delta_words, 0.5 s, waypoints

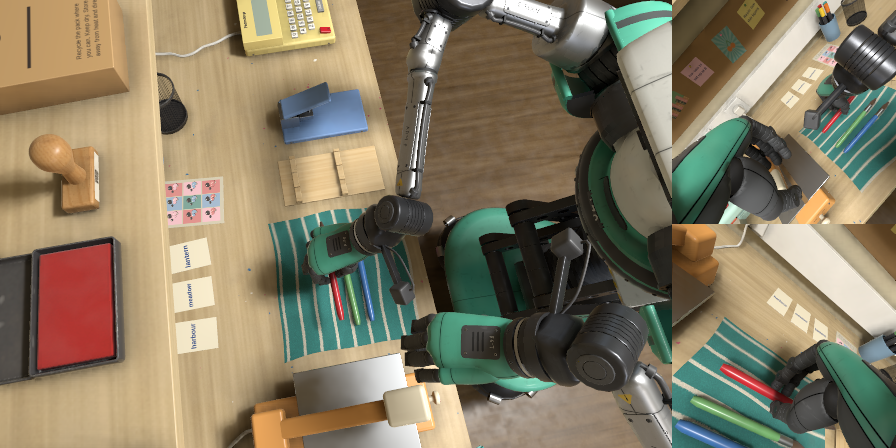R -7 823 213, 0 100 -1, -99 0 -15, 8, tips 15 34 125, 24 57 126, 7 58 125, -10 41 59, -22 41 53. L 137 638 76, 0 100 0, 99 0 -11, 33, tips 15 -23 124, 21 -71 125, 4 -71 125, -12 -72 122, -27 -74 109. Base. Camera 1651, 0 94 35, 100 0 0

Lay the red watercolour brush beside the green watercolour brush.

R left 1 down 46 near 3 ccw 1 close 8t500500500i500500500m500500500r500500501l500500500 L right 0t500500500i500500500m500500500r500500500l500500500 B500500500
